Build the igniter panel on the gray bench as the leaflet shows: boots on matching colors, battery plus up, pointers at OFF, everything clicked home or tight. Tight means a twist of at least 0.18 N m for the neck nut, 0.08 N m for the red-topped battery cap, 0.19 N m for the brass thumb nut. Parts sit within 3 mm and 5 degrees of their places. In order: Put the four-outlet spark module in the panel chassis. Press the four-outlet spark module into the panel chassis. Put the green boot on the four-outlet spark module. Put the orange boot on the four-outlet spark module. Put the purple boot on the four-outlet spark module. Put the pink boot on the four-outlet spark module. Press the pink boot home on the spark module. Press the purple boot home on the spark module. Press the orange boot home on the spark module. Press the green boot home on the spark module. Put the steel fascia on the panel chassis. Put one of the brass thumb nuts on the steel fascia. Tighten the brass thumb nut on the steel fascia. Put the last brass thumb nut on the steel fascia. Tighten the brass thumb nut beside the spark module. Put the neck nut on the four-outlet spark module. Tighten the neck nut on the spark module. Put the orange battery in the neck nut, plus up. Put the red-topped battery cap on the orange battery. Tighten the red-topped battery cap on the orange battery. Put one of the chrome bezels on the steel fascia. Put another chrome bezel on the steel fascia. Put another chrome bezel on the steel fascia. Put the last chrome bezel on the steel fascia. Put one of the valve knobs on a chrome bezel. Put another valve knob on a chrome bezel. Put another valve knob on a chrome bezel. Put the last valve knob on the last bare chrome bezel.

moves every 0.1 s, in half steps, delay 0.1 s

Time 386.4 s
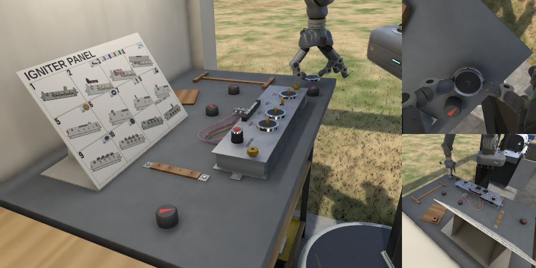C526 R596592543501600500599499514047t500462660i530608669m500533660r470609669e571445485

R468442446499518498500i500494504m500494498r500494504
R455462428498524499500
R445482412498530499500e518466420
R438496402498536499500e539458433
R440500402500534500500e539464441
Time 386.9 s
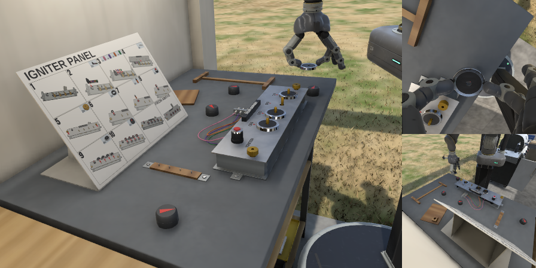C526 R586578526501600500600499494048t500463659i530601674m500534661r470601674e574434462

R441500405500532500500e522478436
R441500407498532501500e506492426
R441500407498532501500e500502418
R443500407498532499500e500504416
R443500405500532500500
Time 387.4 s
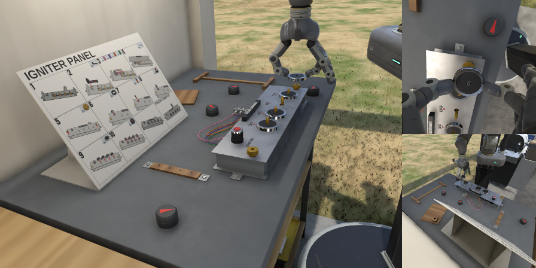C526 R569578500501600500593499463048t500463659i530600674m500534661r470601674e579430442

R445500412499532502500
R453500423498526501500
R463504443498520501500
R477514466498512501500
R488518484498506499500
